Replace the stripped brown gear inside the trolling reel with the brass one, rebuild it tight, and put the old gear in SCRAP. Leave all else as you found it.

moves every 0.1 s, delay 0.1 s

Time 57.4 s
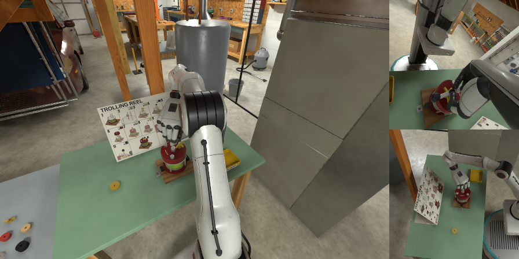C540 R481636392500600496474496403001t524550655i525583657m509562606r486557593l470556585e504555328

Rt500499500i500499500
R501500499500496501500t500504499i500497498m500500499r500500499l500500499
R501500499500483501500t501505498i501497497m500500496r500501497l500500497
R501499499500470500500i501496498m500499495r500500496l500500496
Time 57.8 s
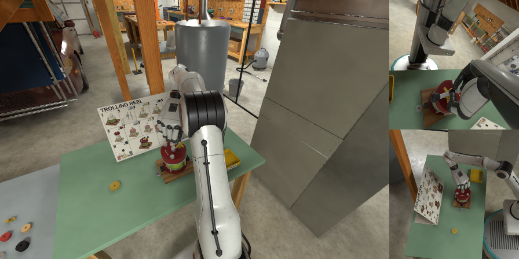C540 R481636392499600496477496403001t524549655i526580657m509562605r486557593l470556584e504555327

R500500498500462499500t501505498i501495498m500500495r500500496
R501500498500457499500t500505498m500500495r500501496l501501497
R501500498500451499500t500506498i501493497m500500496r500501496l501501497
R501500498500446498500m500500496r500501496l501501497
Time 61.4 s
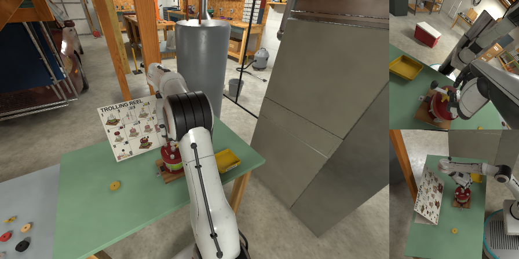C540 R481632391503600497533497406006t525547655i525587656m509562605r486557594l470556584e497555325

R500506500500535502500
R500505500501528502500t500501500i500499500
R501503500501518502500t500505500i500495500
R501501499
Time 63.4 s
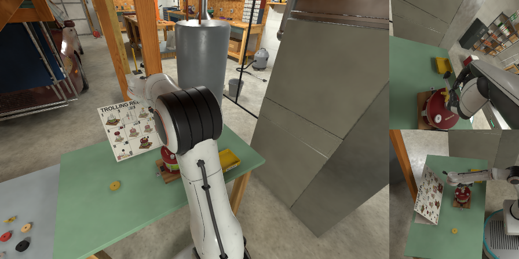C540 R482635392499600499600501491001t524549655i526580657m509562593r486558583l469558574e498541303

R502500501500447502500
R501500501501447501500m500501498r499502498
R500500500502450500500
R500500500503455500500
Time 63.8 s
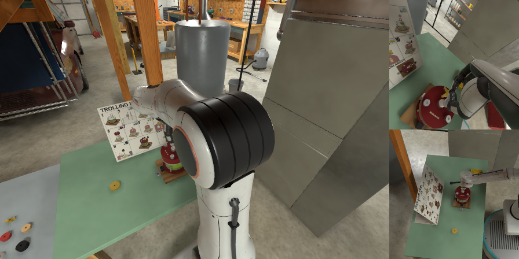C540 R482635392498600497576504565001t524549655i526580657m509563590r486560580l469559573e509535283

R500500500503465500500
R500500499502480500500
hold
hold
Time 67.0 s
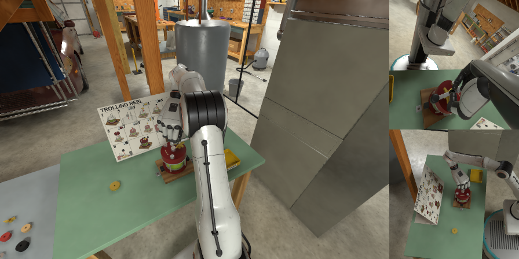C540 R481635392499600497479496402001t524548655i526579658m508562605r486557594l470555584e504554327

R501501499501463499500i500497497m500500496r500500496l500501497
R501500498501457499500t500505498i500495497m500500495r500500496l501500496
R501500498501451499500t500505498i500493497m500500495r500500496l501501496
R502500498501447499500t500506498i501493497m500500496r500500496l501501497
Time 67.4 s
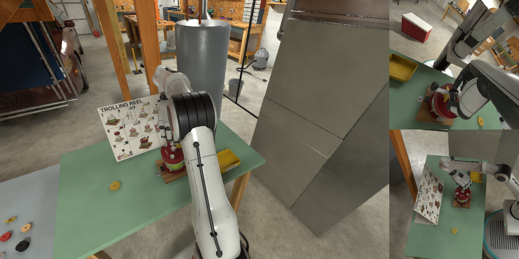C540 R481636391500600498536498407001t524549655i526580657m509562601r486557590l470556581e498554326

R503499498502443500500m500500496r500500496l500501497
R503499499502443501500t501507497i502492497m500500496r500501496l500501497
R503499500501445501500t501508496i502492496m500500496r500501496l500501497
R503500501501446502500t501509496m500500496l500501497
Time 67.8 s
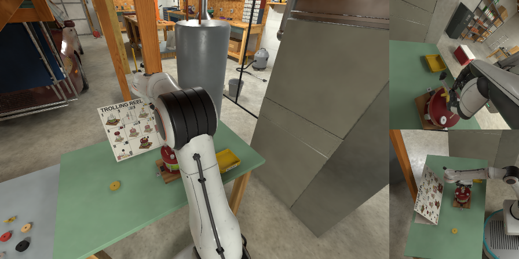C540 R482635391499600500594501466001t524549655i526579657m509562595r486557585l470557577e496546311

R502500501501446502500i501491496m500501496r499501497l500501497
R502499501501447501500
R501499501501447500500m500501497r499502498l500501498
R500500501501449500500
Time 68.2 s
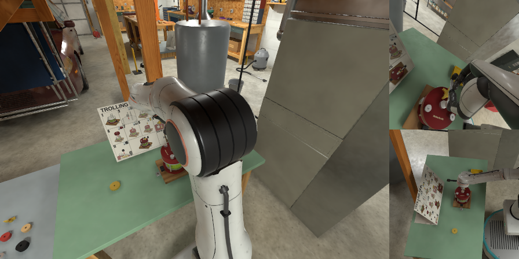C540 R482635392497600497589504546001t524548655i526579657m509563591r486558581l469559573e505537291

R500500500502451500500
R500500499503458500500t501510495r500502498
R500500499503471500500
R500500499502486500500
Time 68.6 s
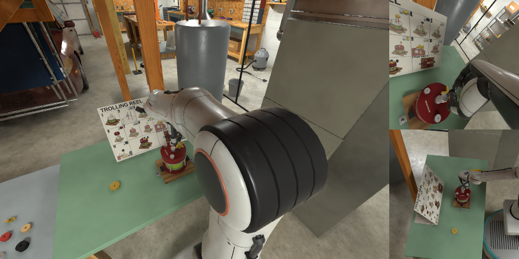C540 R482635393500600497539503592001t525549655i526579657m509564589r486561580l469559572e514534274

hold
hold
R500499498t500508496i501493496
R500498498500503500500t500503499i500497499
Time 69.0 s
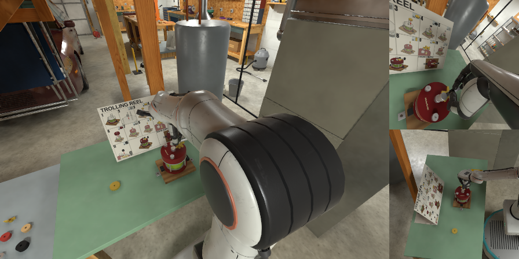C540 R482635393500600499532501595001t524549655i526579657m509564589r486561579l469559572e515534271

R501496498499516501500t500499500i500500499
R501493498499531501500t500498500i500501499
R500492498499541501500t500496500i500502499
R499492499499548500500t500495500i499507500m500499506r500498505l501498505
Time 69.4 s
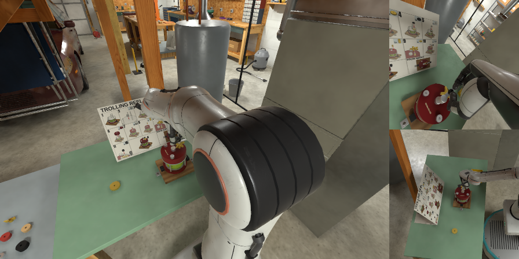C540 R482633392498600498560503580002t524548655i526580657m509564589r486561579l469559572e514534275

R499495499498551500500t500498500m500498510
R499499499498553499500m500498511r500497509l501497508
R498500499499554498500t500501500m500500507r500499506l500499505
R497501499498555497500m500501506r500500505l500500504
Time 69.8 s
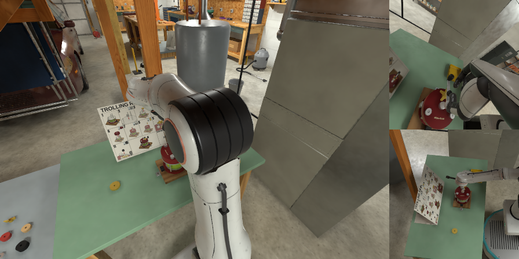C540 R482631392496600501599504514007t524545655i525587657m509561600r486558587l469556579e504537292

R498501499497555497500m500500503r500500503l501500502
R498501500497555497500m500500503r500500503l501500502
R498501501497557498500l501500502
R498502501497558499500r500499502l500500502
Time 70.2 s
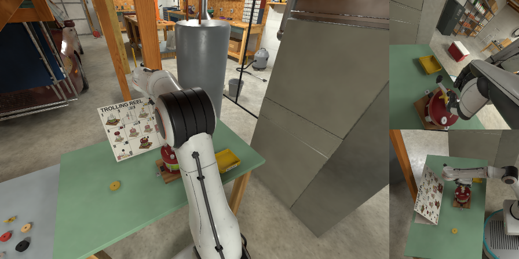C540 R481631391501600500577499436007t524546655i525588657m509561604r486558592l470556583e495547313

R499503501498555500500l500499502
R500505501498549501500r500499501
R500506501499543501500
R500506500499537501500
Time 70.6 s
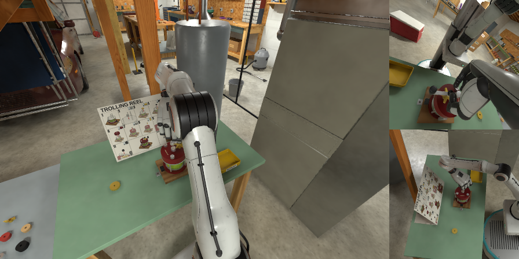C540 R481633392502600497509497400007t524546655i525588657m509561605r486557594l469555585e499555326

R500504499500530502500t500503500i500496500
R500502500501517502500t501505500i501494500
R500500500501506501500t500505500
R500500499500501501500i501494500
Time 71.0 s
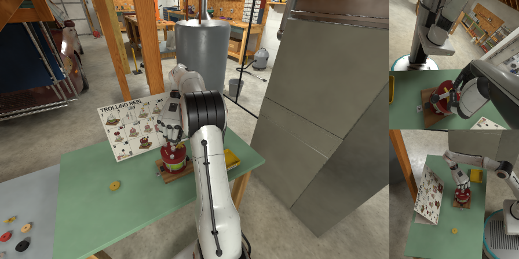C540 R481636392500600497474497403002t524549655i526583657m509561605r486557594l469555585e504554327

Rt500498500i501494500
Rt500498499i500498499
R501500499500497500500t501503498i500497498m500500499r500500499l501500499
R501500499500485500500t500505498i500497497m500500497r500501496l501501497
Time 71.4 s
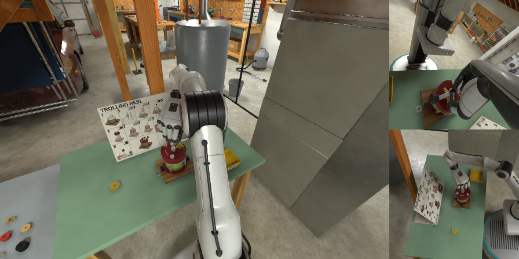C540 R481636392499600496474496403001t524548655i526580657m509561605r486557594l469555585e504554327

R501499499501473500500t501506498i501495497m500500496r500500496l501501496
R500499498501463500500m500500495r500500496l501500496
R500499498501457499500t500506498i501493497m500500495r500500496l500500496
R501500498501451499500t500507497m500500496r500500496
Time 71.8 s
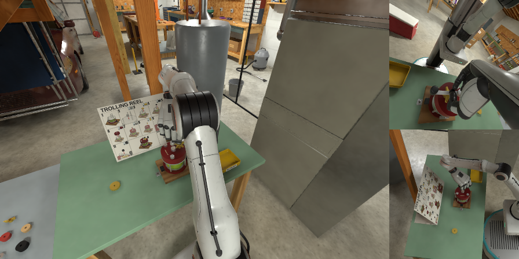C540 R481635392500600497519498402000t525549655i526580657m509562600r486557589l470556580e500555327

R502500497501446499500i501492496m500500496r500501496l500501497
R502500498501443500500t501508496m500500496r500501496l501501497
R503499498501443501500
R503499499502445501500t501509496i502491496m500501496r499501497l500501497
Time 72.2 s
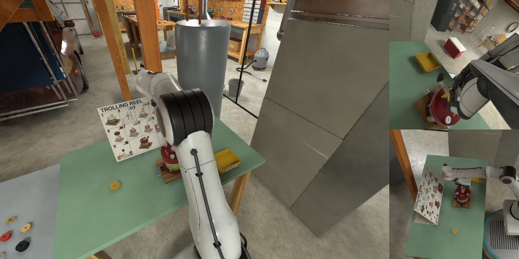C540 R482635392499600499585500447001t524549655i526580657m509562594r486558584l470557576e495549316

R503499499502446502500
R503499500501446502500t501510496m500501497r499502498l500501498
R502500501500447501500
R501500501501448500500i501493496m500501498r500502498l500501499
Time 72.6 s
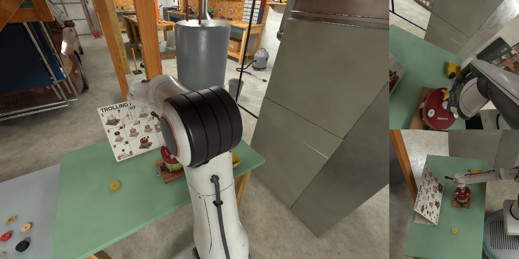C540 R482635392497600498596504527001t524548655i526579656m509563590r486559581l469558573e502538296

R501500500501448500500
R501500500502452500500
R501500499503458500500
R501499499503470500500
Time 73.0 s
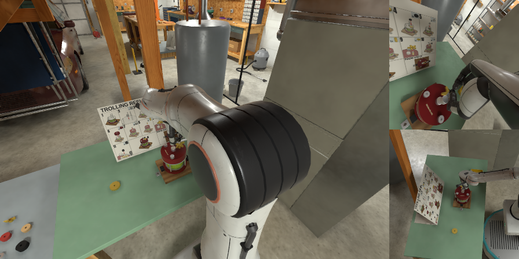C540 R482635393499600497551503586002t525549655i526580656m509564589r486561580l469559573e512534278

R501499499502485500500
hold
hold
Rt500508496i501493497
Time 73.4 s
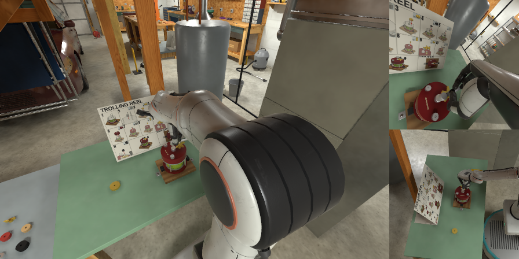C540 R482635393500600498532502595001t525549655i526580657m509564589r486561580l469559573e516534271

R501498499501503500500t500503499i500497499
R501496498500516500500t500499500i500501500
R501493498498531501500
R500492499498541501500t500497500i500502500
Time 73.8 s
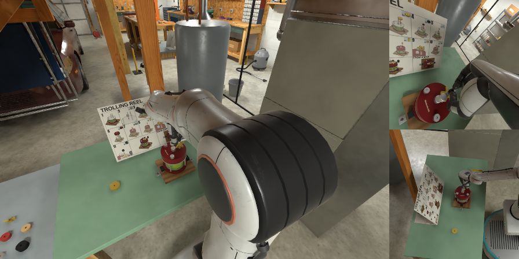C540 R482634392499600498548502588001t525549655i526580657m509564589r486561580l469559573e515534273

R499493499499547501500t500496500i499506500m500499507r500498505l500500503
R499496498499550500500t500498500m500497510l500499505
R499498498499553499500m500498511r500496506l502496506
R498500499498554498500m500500504r500499508l501497507
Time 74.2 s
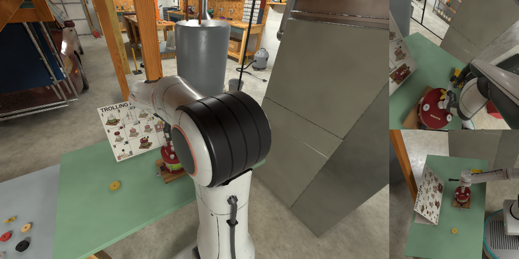C540 R482631392496600500594504535006t525546655i525586657m509561597r486558584l469558577e507535286

R497501499498555497500m500500503l500500504
R497502499497556497500m499500503r500501505l500501504
R497502500497555497500r500500503l501500502
R498501501497556498500m500500503
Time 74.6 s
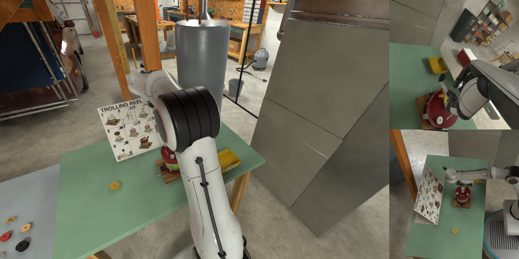C540 R482631391500600501588500453006t525546655i525587657m509561602r486558592l469556583e496544308

R498501501497556500500m500501503l501499501
R499502501498556501500
R500505501498549501500
R501507500498543501500
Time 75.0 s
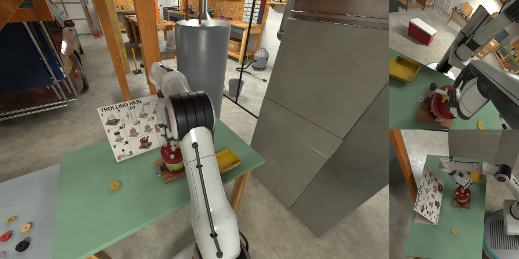C540 R481632392502600498525497403007t525546655i525587657m509561605r486557594l470555584e497554325

R500507500499537502500
R500505500500530502500t500504500i501496500
R500502500501517502500t500505500i501495500
Rt499505500i500495500
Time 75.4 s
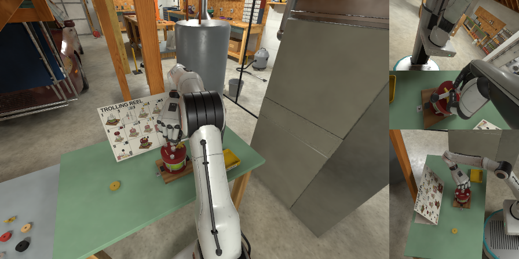C540 R481636392501600496475496403004t525548655i526585657m509562605r486557594l470555584e503555328

R500499499t499499500i500494500
Ri500494500
Rt500498499i501494499
R501500499500497500500t501503498i501498498
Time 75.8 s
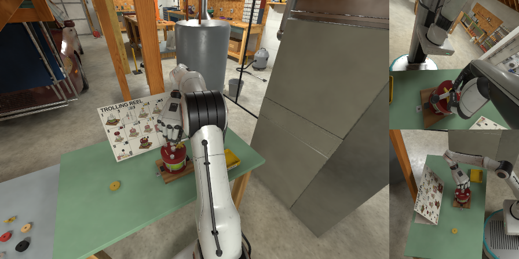C540 R481635392499600496474496404001t524548655i526580658m509562605r486557594l470555584e504554327

R501500499500486500500t501505498i501497497m500500497r500500497l500501498
R501500499501473500500t501506498i501496497m500500496r500500496l500500497
R500500498501464499500i500494497m500500495r500500496l501500496
R500500498501458499500t500506498i501493497m500500495r500500496l501501496
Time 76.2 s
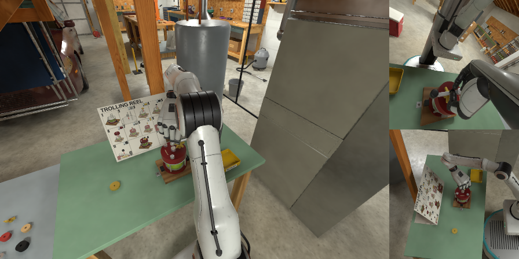C540 R481635392499600497502497400001t525549655i526580657m509562602r486557591l470556582e502555327

R501500498501452499500m500500496r500500496
R502500498501447499500t500507497i502492496m500500496r500501496l500501497
R502500498501445500500t500508497m500500496r500501496l500501497
R502500498501445501500i501491496m500500496r500501496l500501497
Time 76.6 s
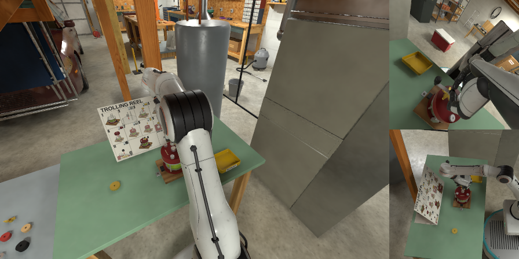C540 R481635392500600499570499429001t525549655i526580657m509562596r486558586l470557577e495551321

R503500499502446501500t501509496m500501496l500501497
R503500499502446502500m500501497r499501497
R503500500501446502500t501510496m500501497l500501498
R502500500500445501500m500501498r499502498
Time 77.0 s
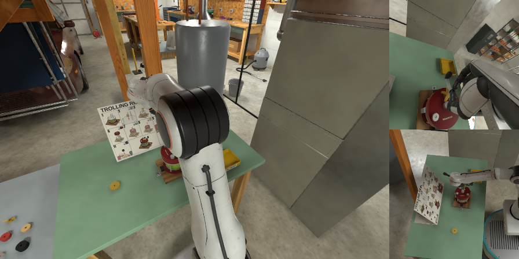C540 R482635392497600500600503505001t525549655i526580657m509563591r486559581l469558574e499541302

R501500500501447500500
R501500500501448500500
R501500500502450500500m500500499r500502499l500500499
R500500499503452499500
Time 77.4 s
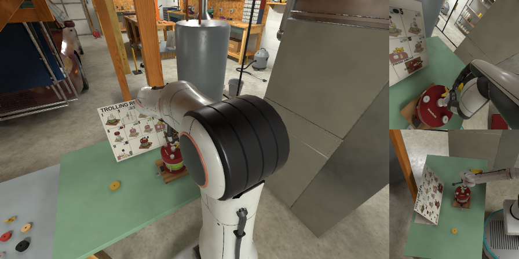C540 R482635393498600496566504575001t525549655i526580657m509564590r485560580l469559573e510535282

R500501499504457499500
R500501498503466500500
R501501499502472501500
R501501499502475501500
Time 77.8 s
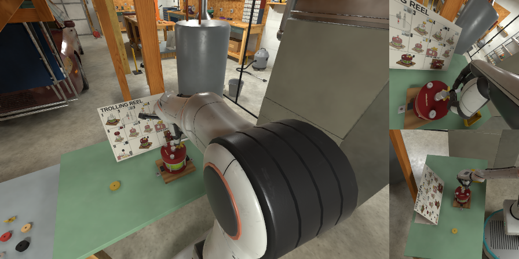C540 R482635393501600499511501599001t524550655i526580657m509564589r486562580l468559572e516534269

R501501499502479501500
R501501499502481502500
R501501499501483502500
R501501499501484501500
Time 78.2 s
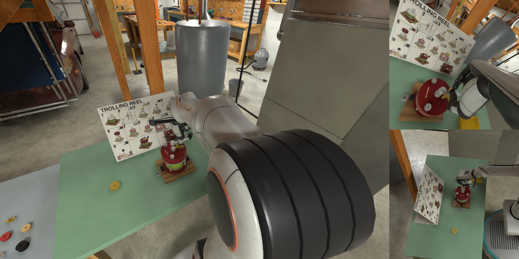C540 R482635393500600502479498598001t524550655i526580657m509564589r486562580l468559572e517534266

R501501499501483501500
R501501499500483501500
R501501499500481501500
R500501499500479501500
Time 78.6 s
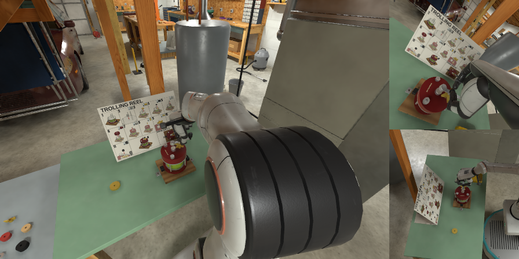C540 R482635393500600502454498589001t524550655i526581658m509564589r486562580l468559572e516534268

R500501500500477501500
R500501500500474502500
R500501500500471502500
R500501500500465501500
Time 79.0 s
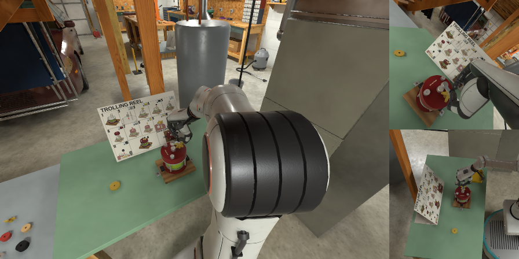C540 R482635394499600503425497566001t524550655i526581658m509564589r486562580l468559572e515534275

R500500500499463501500
R500500500498465501500
R500501500498470501500
R500500500499484501500
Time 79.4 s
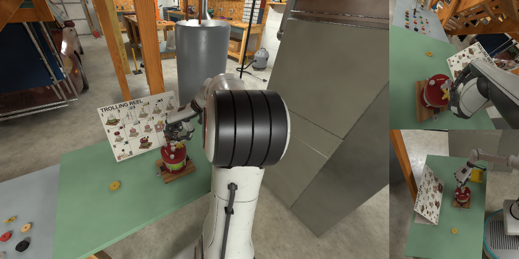C540 R481635393498600502402497518001t524550655i526581658m509564589r486562580l468559572e515536291

hold
hold
hold
R500500499499500500500
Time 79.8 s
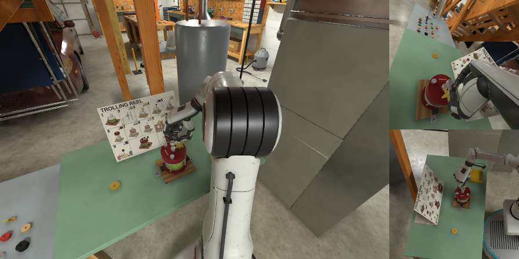C540 R481635393497600501401497510001t524550655i526581658m509564589r486562580l468559572e516537296

Rt500508496i501492496
R500499499t500507496i501493496
R500498499t500506497i501494497
R500497500t501504498i501496498m500500501
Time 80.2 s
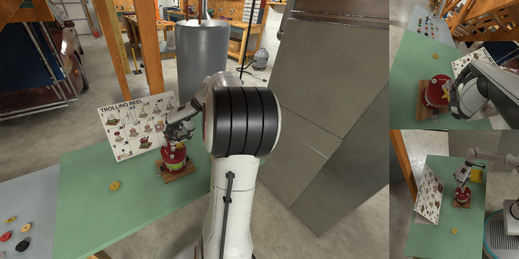C540 R481635393497600501401497510001t524550655i526581658m509564589r486562580l468559572e516538297

R500494500t501503498i501497498m500500503r500499502l501499502
R500487499m500499505r500498504l502499504
R499479499m500499505r500498504
R497472499500499500500m500499504r500499503l501499503
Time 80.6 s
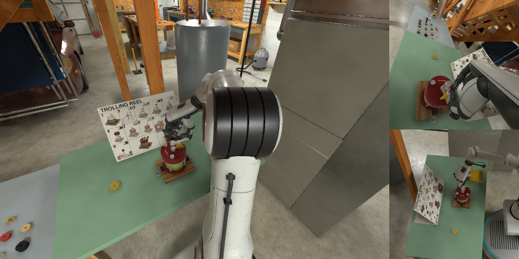C540 R481631393497600501401497510001t524550655i526581657m509563593r486560583l469558575e516537296

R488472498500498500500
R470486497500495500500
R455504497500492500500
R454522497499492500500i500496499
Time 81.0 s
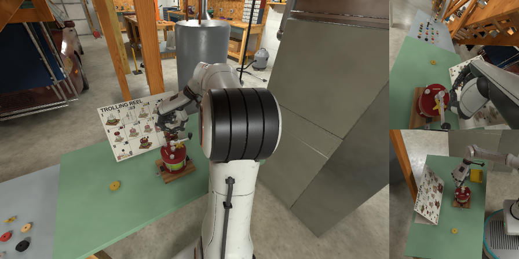C540 R472623393497600501400497504000t524550655i526581657m509562596r486559585l469557577e514537294

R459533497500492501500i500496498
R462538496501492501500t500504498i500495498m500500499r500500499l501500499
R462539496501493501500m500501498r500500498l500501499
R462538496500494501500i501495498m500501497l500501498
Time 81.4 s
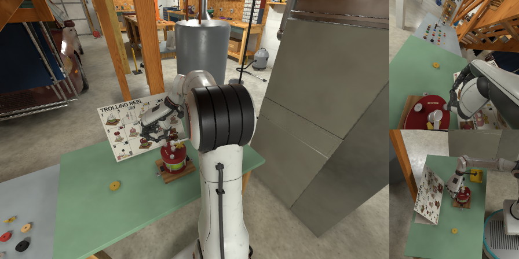C540 R453637391498600500400498491001t524550655i526580658m509562595r486559584l470557576e509540302

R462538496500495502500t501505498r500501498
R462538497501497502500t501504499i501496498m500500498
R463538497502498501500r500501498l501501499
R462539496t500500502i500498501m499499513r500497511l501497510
